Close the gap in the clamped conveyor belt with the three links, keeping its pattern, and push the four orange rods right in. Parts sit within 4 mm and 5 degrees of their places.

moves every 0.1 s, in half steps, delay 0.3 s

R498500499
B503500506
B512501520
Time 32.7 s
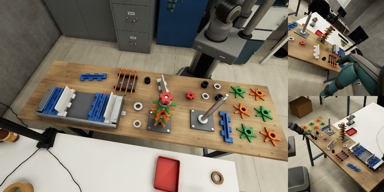C560 R537586424500600500441500420081t513490603i518589604m503590605e627544462

B524502538
B534503553
B539504561
B539505563
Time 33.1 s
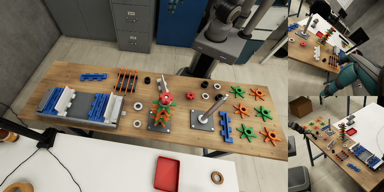C560 R538586419500600500444499417081t513490603i518589604m503590605e626544460

B534504557
B526503544
B515501525
hold
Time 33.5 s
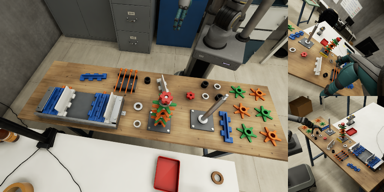C560 R540586389500600500459500409081t513490603i518589604m503590605e620544447

hold
hold
hold
hold
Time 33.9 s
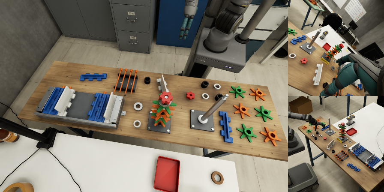C560 R542586379500600500465500406081t513490603i518589604m503590605e618544440

R500500497
R502500494503502497500
R509502486506504492500
R519506477510506485500
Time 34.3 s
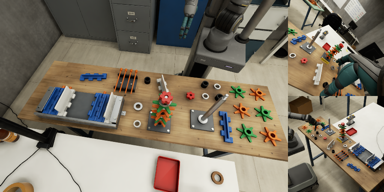C560 R542586380500600500464500407081t513490603i518589604m503590605e618544440

R528508466515510482500
R537510458519516477500e479498485
R545510452525522476500e474498481
R553510445530530476500e472498474
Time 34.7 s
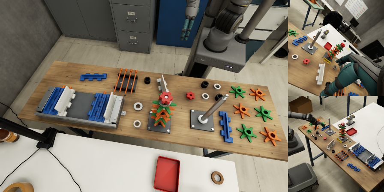C560 R544587377506600504462506408081t513490603i518589604m503590605e617544439

R557508441535536480500e474498463
R561506436537544487500e476500457
R564504436538550495500
R566502433535556505500
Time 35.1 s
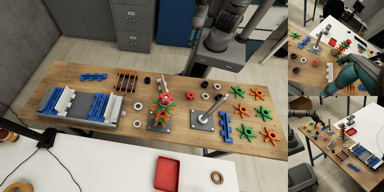C560 R553588369522596517451526417081t513490603i518589604m503590605e613543435

R566500433530560514500
R568496431522562524500
R568492434516564531500
R568488434506562539500
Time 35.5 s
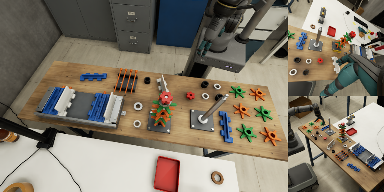C560 R565589358532590530430544443081t513490603i518589604m503590605e609543427

R567484439497560541500
R563482443488556542500e524512452
R561480449483550543500e527512458
R557480456480544540500
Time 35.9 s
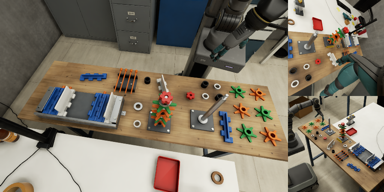C560 R577588345525593528407531479081t513490603i518589604m503590605e608545417

R551480464476538535500
R543484471477530528500
R534486478482522522500
R523490485487514515500
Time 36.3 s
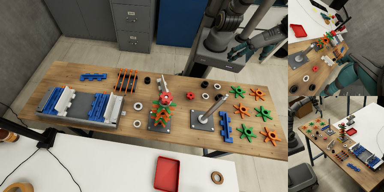C560 R587584336506599513400505507081t513490603i518589604m503590605e612547409

hold
R503498497496502502500
hold
hold
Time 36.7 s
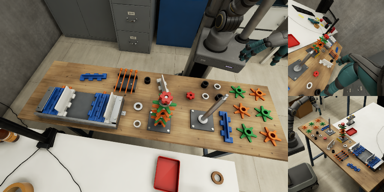C560 R593582332493600502402493521081t513490603i518589604m503590605e615549405

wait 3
R497498500
hold
hold
R497500500
hold
hold
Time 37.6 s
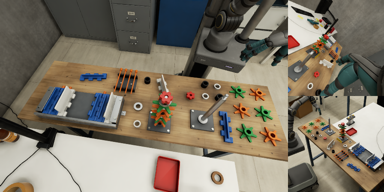C560 R593582331493600501402493521081t513490603i518589604m503590605e615549405

R499520489t500505501i500495501m500494500
R501546477t500511501i500489501m500489500
R502576463t500511501i500488501m500488500
R503596453t500512500i500489500m500488500
R504608446t500511500i500489500m500488500
R503612443t500511500i500489500m500488500
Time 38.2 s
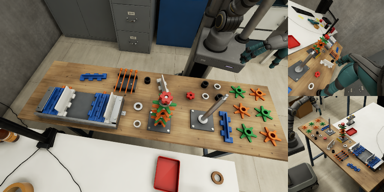C560 R593585330493600501402493521077t513495604i518583605m503584605e615549404

R505612444t500512500i500489500m500488500
R505610444t500511500i500488500m500488500
R504610446t500510500i500487500m500488500
R504610446t500510500i500494500m500495500
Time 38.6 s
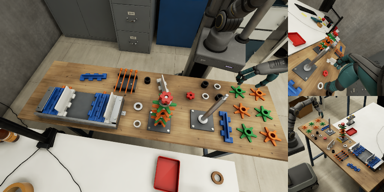C560 R594603321493600502402493521048t513508605i518569606m503569605e616554395

R505610447t500503500i500495500m500495500
R505604447t500504500m500497500
R503588456t500504499i500495499m500498499
R501564467t501516495i500489496m500495498
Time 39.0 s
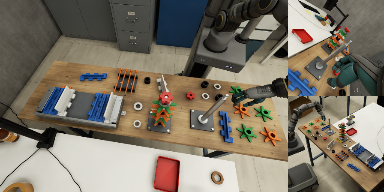C560 R594624311493600502402493521022t513521605i518555606m504556605e617564384

R501536483499500502500t500502499i500498499m500499499
Rt501508497i500495498m500497499
Rt499494502i500506502m500502501
hold
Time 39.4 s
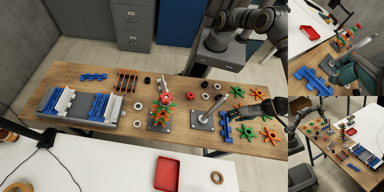C560 R595640302493600502402493521011t513528604i518549605m504553605e618576375

Rm500502501
R499502502
R500518503
R503538505500500497500
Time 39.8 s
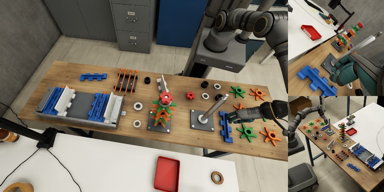C560 R595642301492600502403492521010t513528603i518551605m504552605e619578374

R505554507
R503556505e495516491
R502550504
R500540503
